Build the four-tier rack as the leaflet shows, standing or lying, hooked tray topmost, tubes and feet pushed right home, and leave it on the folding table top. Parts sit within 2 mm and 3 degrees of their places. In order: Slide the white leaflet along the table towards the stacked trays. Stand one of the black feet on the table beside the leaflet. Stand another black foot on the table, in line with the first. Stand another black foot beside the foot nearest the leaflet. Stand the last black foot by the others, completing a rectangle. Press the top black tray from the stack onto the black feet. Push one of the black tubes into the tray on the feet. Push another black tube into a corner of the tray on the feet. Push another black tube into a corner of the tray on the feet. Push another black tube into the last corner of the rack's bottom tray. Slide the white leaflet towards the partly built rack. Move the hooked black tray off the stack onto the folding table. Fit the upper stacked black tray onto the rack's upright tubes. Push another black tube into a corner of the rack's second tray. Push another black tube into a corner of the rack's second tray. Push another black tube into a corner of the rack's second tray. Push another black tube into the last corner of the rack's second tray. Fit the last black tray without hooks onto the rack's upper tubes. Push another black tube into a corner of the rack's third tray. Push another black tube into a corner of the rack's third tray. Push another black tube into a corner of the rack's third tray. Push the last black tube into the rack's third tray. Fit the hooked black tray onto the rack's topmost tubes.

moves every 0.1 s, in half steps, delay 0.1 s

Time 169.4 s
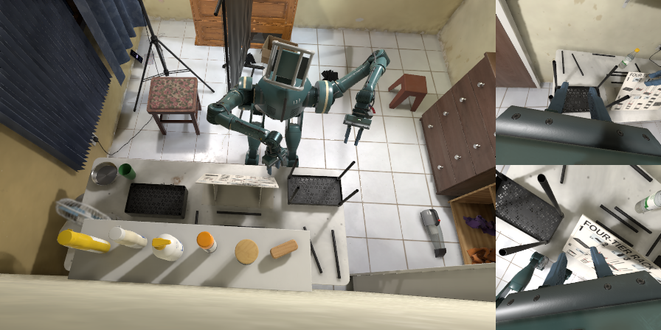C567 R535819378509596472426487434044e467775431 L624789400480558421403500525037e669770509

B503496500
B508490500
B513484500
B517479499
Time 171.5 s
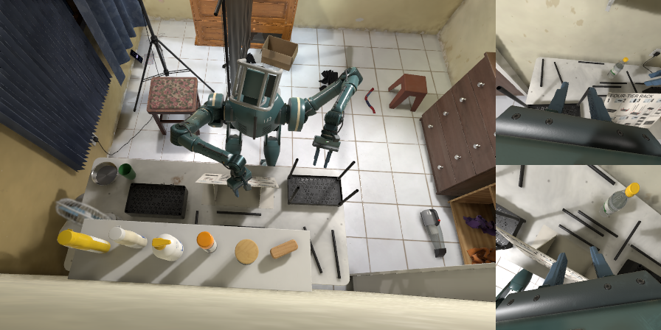C567 R496819349508596472426487434044e428775403 L585789371480557421403500525037e630770481

R503498503512484492500
R503498503519478487500
R503498503521474487500
R504498505521472487500
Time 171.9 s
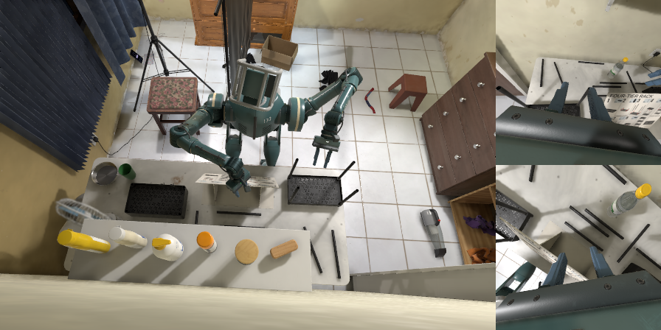C567 R496818350516597481433497426044e427778401 L585789371480557421403500525037e630770481

R502498506521472487500
R502498508523472486500
R504498507522472484500
R504498507522472484500
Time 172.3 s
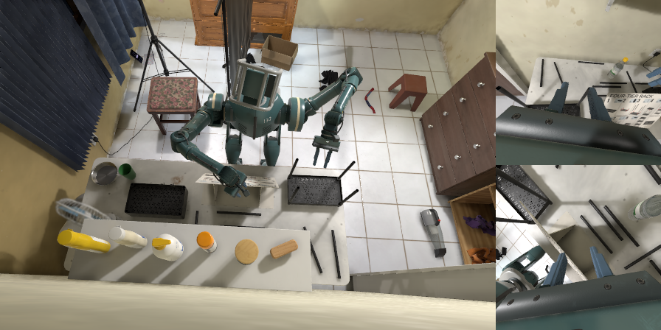C567 R497818351528596501451516415044e427784398 L585789371480557421403500525037e630770481

R502500508521472487500
R503502510521472487500e522516484
R506504511521474487500
R506508513519476487500
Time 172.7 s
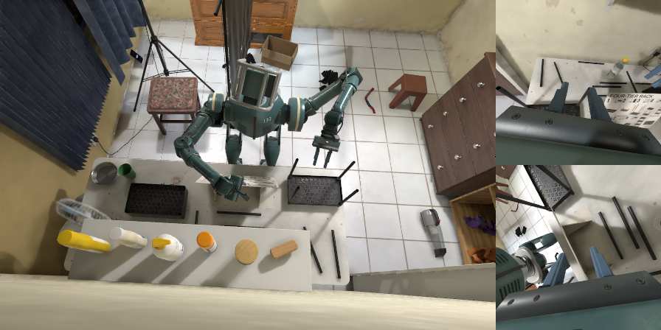C567 R497818353536590524473535410044e431789394 L585789371480557421403500525037e630770481

R507514515518478490500
R507516515514484491500
R508514512509488495500
R505510509505492496500
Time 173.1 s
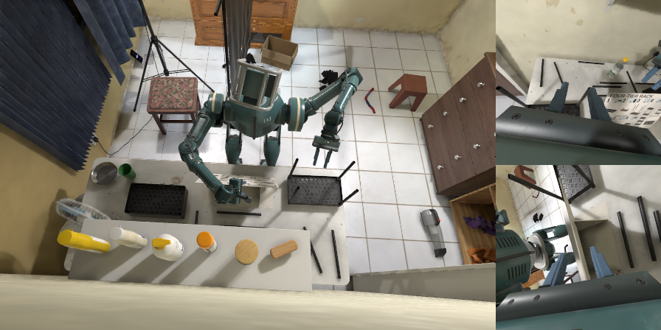C567 R499820356538583541491548413044e435794391 L585789371480557421403500525037e630770481

R504506505
R503504501
hold
hold
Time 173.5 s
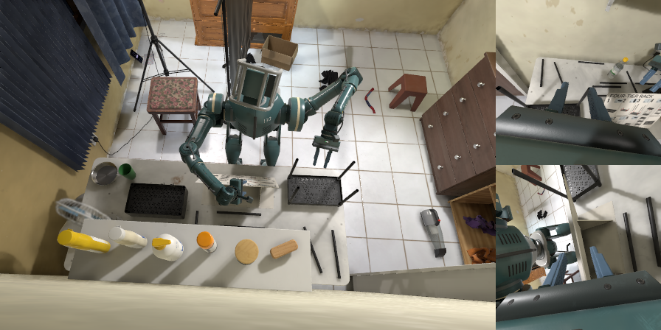C567 R500822357538581545495550414044e436796390 L585789371480557421403500525037e630770481

hold
R508522512
R519544525
R522550529
R521544525500500500496e491514499
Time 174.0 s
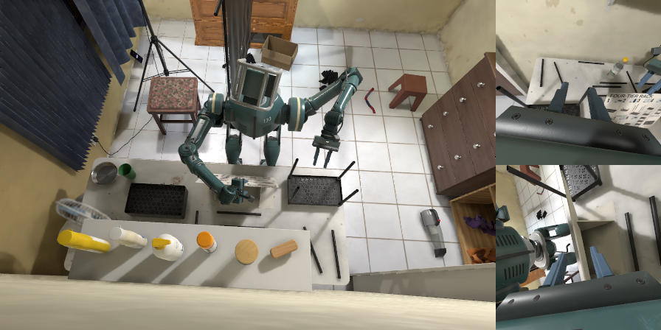C567 R502827360538581544494550414044e434798390 L585789371479557421403500525037e630770481

R514532517
R509520510500500500496
R504510505
R501502502500500500496
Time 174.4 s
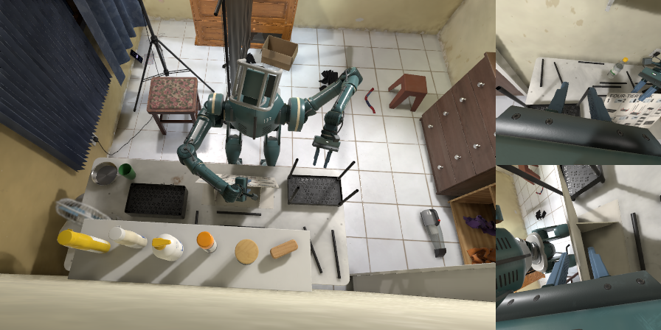C567 R505834364538581544494550414036e432801390 L585789371479557421403500525037e630770481

R500500500
R500500500500500500496
hold
R500500500500500500496
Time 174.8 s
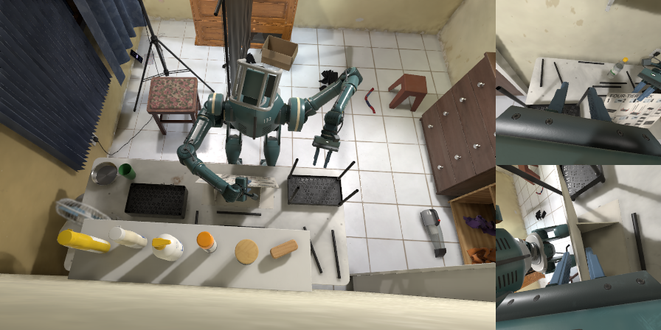C567 R506835364538581544494550414028e432801390 L585789371479557421403500525037e630770481

hold
R500500500500500500496
hold
R500500500500500500496
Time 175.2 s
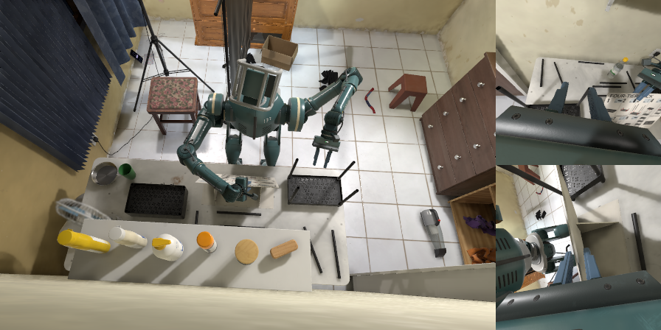C567 R506835364538581544494550414020e432801390 L585789371480557421403500525037e630770481

hold
R500500500500500500496
hold
R500500500500500500497
